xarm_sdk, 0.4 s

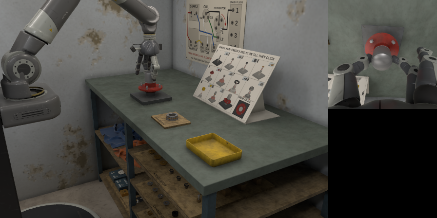R 654 129 128, 0 0 -100, 6 100 0, 49, tips 0 -39 175, 30 100 174, 0 34 177, -30 99 174. Base. Camera -48 -1168 484, 48 80 -35, 85 -52 -1
arm.set_servo_cartesian([654.1, 128.8, 127.9, 179.9, -0.2, 176.5])
arm.set_gripper_position(273)
arm.move_thumb(0.0, -38.7, 175.0)
arm.move_index(30.3, 99.8, 174.4)
arm.move_middle(0.0, 33.6, 177.4)
arm.move_ring(-30.3, 99.3, 174.1)
base.move(0.0, 0.0, 0.0)

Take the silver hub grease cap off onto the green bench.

arm.set_servo_cartesian([653.9, 129.1, 139.3, 180.0, -0.2, 176.5])
arm.set_gripper_position(192)
arm.move_thumb(0.0, 6.4, 155.4)
arm.move_index(30.3, 95.5, 176.3)
arm.move_middle(0.0, -29.0, 140.1)
arm.move_ring(-30.3, 94.5, 175.9)
